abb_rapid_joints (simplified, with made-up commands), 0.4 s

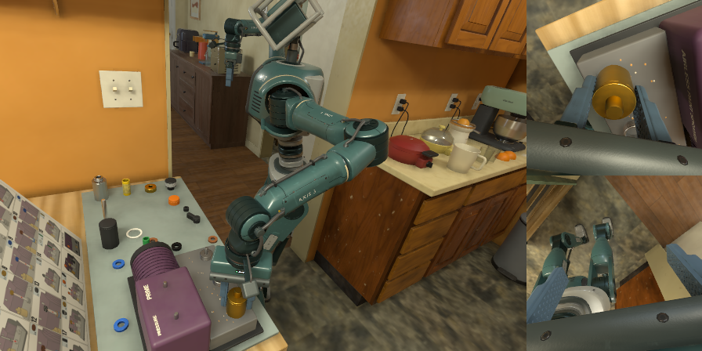R joints -1 123 35 136 -44 86 -125, 252 -243 346, 0 0 -100, 0 -100 0, 110. L joints 79 122 -101 92 95 -70 56, 138 666 93, 0 0 -100, 100 -6 0, 41. Torso joints 466. Base. Camera 157 1067 604, -8 -88 -47, -99 1 13
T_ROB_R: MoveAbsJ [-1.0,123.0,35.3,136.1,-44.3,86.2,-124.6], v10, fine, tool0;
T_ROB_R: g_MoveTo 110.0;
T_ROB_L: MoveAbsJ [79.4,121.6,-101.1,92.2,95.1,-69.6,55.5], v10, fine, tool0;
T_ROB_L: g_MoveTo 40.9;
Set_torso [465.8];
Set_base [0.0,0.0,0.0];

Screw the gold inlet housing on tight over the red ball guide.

T_ROB_R: MoveAbsJ [-1.0,122.8,35.2,136.1,-44.5,86.2,-124.6], v10, fine, tool0;
T_ROB_L: MoveAbsJ [80.9,121.8,-101.7,92.4,94.2,-70.4,1.4], v20, fine, tool0;
T_ROB_L: g_MoveTo 31.3;
